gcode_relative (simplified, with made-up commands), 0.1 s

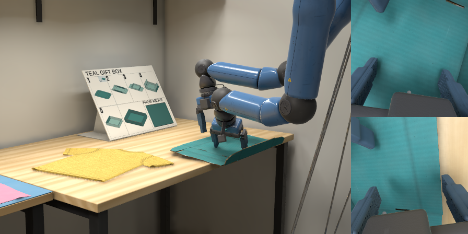R 540 -145 63, -22 2 -98, 97 -10 -22, 94. L 436 -66 24, 13 -58 -80, -99 -11 -9, 94. Base. Camera -302 1498 414, 52 -84 -17, -85 -53 0

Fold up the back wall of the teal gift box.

T1 G91 G1 X2.9 Y-0.5 Z-6.4 A-0.1 B1.7 C0.0 S94.0
